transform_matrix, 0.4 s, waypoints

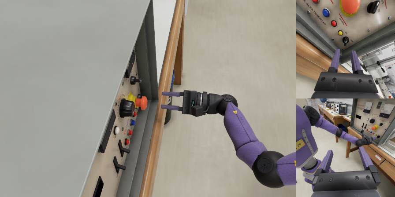R 359 -66 1134, -27 95 -12, 94 29 19, 68. L 534 334 974, 71 71 0, 48 -48 74, 28. Camera 101 650 1563, 59 -35 -73, -57 -82 -7
right matrix: -0.213 0.938 -0.274 0.359 0.063 0.293 0.954 -0.066 0.975 0.186 -0.121 1.134; gripper: 0.068
left matrix: -0.519 0.480 0.708 0.534 0.524 -0.476 0.707 0.334 0.676 0.737 -0.004 0.974; gripper: 0.028

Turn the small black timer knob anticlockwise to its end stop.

right matrix: -0.214 0.938 -0.273 0.359 0.062 0.292 0.954 -0.066 0.975 0.187 -0.121 1.134
left matrix: -0.521 0.480 0.706 0.498 0.522 -0.476 0.708 0.299 0.676 0.737 -0.003 0.974; gripper: 0.068
